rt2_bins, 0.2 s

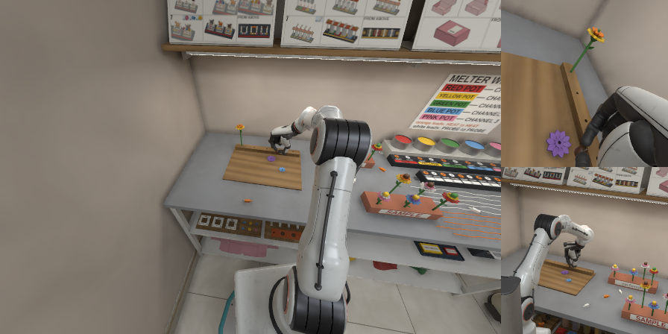R 752 -98 64, 0 0 -100, 83 55 0, 3, tips 24 47 155, 26 80 157, 9 63 92, -14 59 83, -30 58 75. Base. Camera 23 146 689, 70 -8 -71, -12 -99 0

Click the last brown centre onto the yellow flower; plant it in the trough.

0 143 153 146 128 128 102 255 129 130 127 128 127 128 128 128 127 128 128 127 128 128 127 128 128 128
